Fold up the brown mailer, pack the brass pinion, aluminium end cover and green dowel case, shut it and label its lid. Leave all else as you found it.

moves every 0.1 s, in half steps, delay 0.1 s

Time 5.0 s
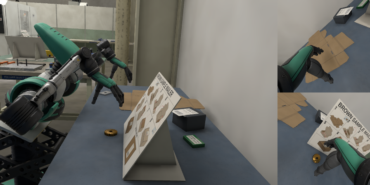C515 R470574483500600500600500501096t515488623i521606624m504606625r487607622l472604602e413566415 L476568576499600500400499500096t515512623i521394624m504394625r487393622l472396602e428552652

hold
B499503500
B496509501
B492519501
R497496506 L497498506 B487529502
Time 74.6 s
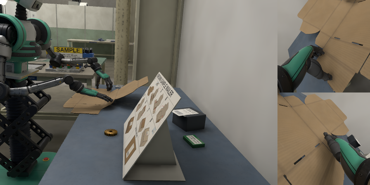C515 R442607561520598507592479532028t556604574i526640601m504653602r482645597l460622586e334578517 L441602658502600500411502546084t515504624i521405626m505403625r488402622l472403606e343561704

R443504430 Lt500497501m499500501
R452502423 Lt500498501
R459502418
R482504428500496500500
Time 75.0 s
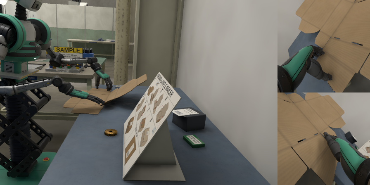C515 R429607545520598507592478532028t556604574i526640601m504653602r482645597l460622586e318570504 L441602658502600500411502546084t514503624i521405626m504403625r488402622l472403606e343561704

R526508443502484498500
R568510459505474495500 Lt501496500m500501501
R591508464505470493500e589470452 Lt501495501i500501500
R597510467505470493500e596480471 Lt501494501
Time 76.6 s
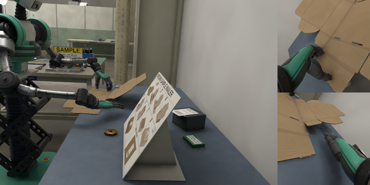C515 R466612533523594524565466568028t556604574i526640601m504653602r482645597l460622586e360563502 L441602658502600500411502546084t514503624i521405626m505403624r488402622l472403606e343561704

R553514584498484502500
R544510588500488500500 Lm499500501
R537508591500492500500 Lt501495501i500501500m499501501
R536502589500492500500 Lt501491501i500502500m499502501
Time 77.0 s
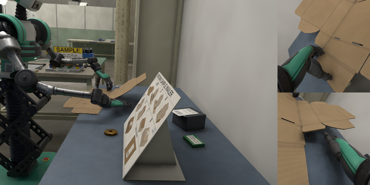C515 R477615551519594526557467576028t556604574i526640601m504653602r482645597l460622586e377561517 L441602658502600500411502546084t514504625i521406626m505404625r488402622l472403606e343561704

R534476579498490500500 Lt501490501
R528446563498486500500
R513420543498484502500 Lt501492501
R500412526498480502500 Lt501494501i500501501m499501501
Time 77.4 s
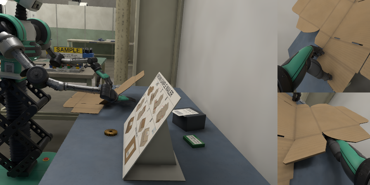C515 R482610565518595527551468579028t556604574i526640601m504653602r482645597l460622586e383558523 L441602658502600500411501546084t514503625i521405626m505403624r488402622l472403606e343561704

R484412522498480502500 Lt501495500
R476416524498480502500 Lt501496500i500499500
R467424529497480504500e500488474 Li500500499
R461432528497480504500e498488475
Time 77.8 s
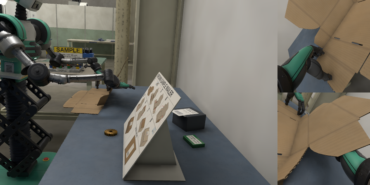C515 R479592570514595528540469586028t556604574i526640601m504653602r482645597l460622586e384555520 L441602658502600500411502546084t514503624i521405626m504403625r488402622l472403606e343561704

R446458521497478504500 Lt501497501m500501501
R431482513498476502500 Li500499500
R425504512495474503500 Lt501497501
R428512518495474503500
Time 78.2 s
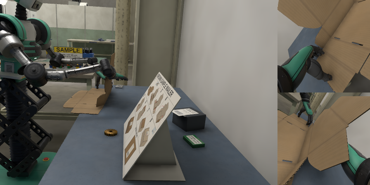C515 R467583574509596527527472592028t555604574i526640601m504653602r482645597l460622586e382555515 L441602658502600500411501546084t515504624i521405625m505404624r488402622l472403606e343561704

R437526524495478503500
R445542525497480504500 Lt501498500m499500501
R462564522495484503500
R479582517496488501500t502499500
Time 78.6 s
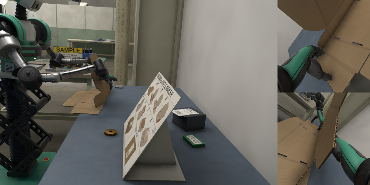C515 R452588578503597525511474596027t554605574i526640601m504653602r482645597l460622586e376559512 L441602658502600500411501546084t514504624i521405625m505403624r488402622l472403606e343561704

R504596511496494501500t503498501
R519592505496496499500t504498501
R517574505t503498501
R504552503
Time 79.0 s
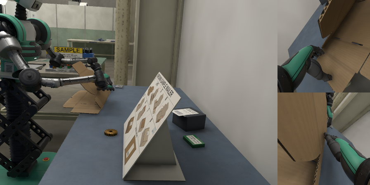C515 R452603579502597523507477597028t555604574i526640601m504653602r482645597l460622586e376561516 L441602658502600500411502546085t514504624i521405625m504403624r488402622l472403606e343561704

R493540503498500500500 Lt501498501
R489542502t500498503
R493538503t502497505
Rt502496508
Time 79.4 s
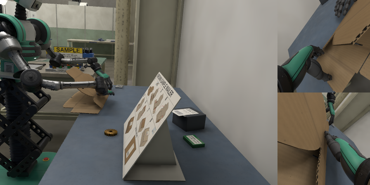C515 R451610579500597526507474596025t556607567i526640601m504653602r482645597l460622586e375563518 L441602658502600500411501546084t514504624i521405625m504403624r488402622l472403606e343561704

hold
R499524504t501494511
Rt502493512
Rt500493512
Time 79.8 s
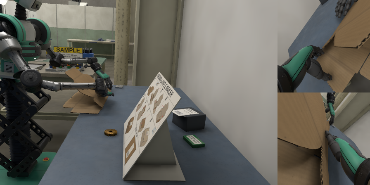C515 R451610580500596527508473596024t556608567i526640601m504653602r482645597l460622586e375563519 L441602658502600500411501546084t514503624i521405625m504403624r488402622l472403606e343561704

Rt502492513
Rt501492513
hold
Rt500492513
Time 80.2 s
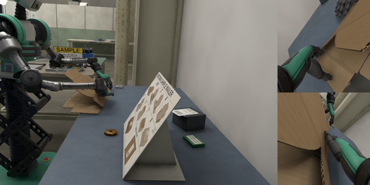C515 R451610580499596527507473596026t557606569i526641601m504653602r482645597l460622586e375563519 L441602658502600500411501546084t514503624i521405625m504403624r488402622l472403606e343561704

hold
Rt499492513
hold
Rt498493513
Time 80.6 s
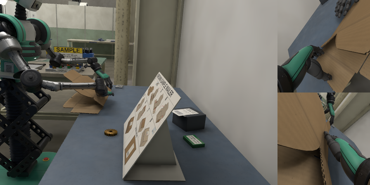C515 R451610580499596527507473596027t558605571i526641601m504653602r482645597l460622586e375563519 L441602658501600500411501546084t514503624i521405625m504403624r488402622l472403606e343561704

Rt497493513
Rt496494511i500499500
Rt496494512i500503496
Rt497494511
